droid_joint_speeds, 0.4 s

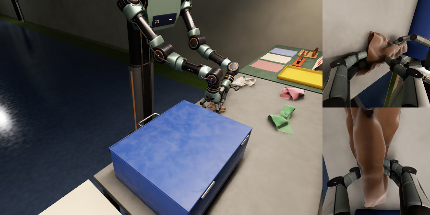R joints 33 -10 49 -2 -83 2, 576 -113 849, -1 12 -99, 100 7 0, 38, tips 0 -35 145, 12 20 147, -12 20 147. L joints 30 -6 45 41 -73 85, 564 11 857, 5 -71 -71, 5 -71 71, 41, tips 0 29 145, 12 -29 147, -12 -28 146. Torso joints 849. Base. Camera 959 -992 1458, -55 64 -54, 76 65 0

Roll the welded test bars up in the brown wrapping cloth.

[0.00, 0.00, 0.00, 0.00, 0.00, 0.00, 0.82, 0.000, 0.000, 0.000, 0.000, 0.000, 0.000, 0.000, 0.000, 0.000, 0.01, -0.01, -0.03, -0.01, 0.02, 0.00, 0.68, 0.000, 0.000, 0.000, 0.000, 0.000, 0.000, 0.000, 0.000, 0.000, 0.000, 0.000, 0.000, 0.000]
